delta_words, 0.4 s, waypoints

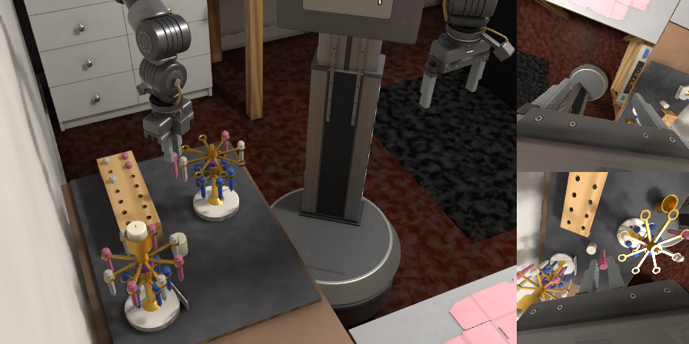R -193 849 1001, 0 100 -1, 54 1 84, 17. L 381 673 981, 0 100 0, -88 0 -47, 110. Base. Camera 1116, 0 67 74, 100 0 0

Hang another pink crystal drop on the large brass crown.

R right 52 up 4 away 18 tipaway 0 close 8 L right 1 B500500500
